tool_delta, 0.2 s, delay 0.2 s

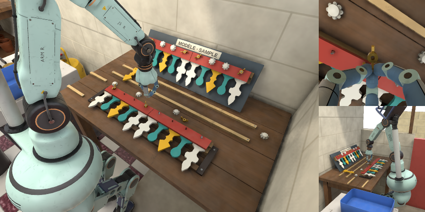R -61 578 644, 2 100 4, 79 1 -61, 0, tips 0 -7 146, 8 6 146, -4 3 145. Base. Camera 676, -1 71 70, 100 2 0

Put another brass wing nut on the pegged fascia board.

R454569499499494500500t500509495i490491493m505497497 B500500500
